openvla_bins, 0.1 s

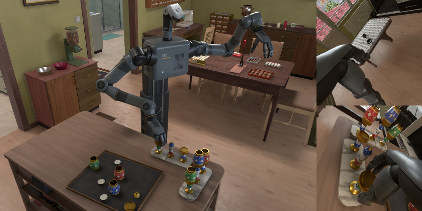R 5 215 1504, -2 87 49, 54 42 -73, 58, tips 17 9 124, 27 83 125, 6 84 124, -13 40 66. L 644 -331 1572, -2 87 49, -49 -43 76, 96, tips 17 13 122, 29 -106 123, 6 -107 125, -18 -107 121. Camera 1020, 2 -87 -49

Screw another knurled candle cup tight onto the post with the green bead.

128 128 129 128 98 111 154 128 128 128 128 128 128 128 128 128 128 128 128 128 128 128 128 128 128 255 128 128 128 128 128 128 128 128 128 128 128 128
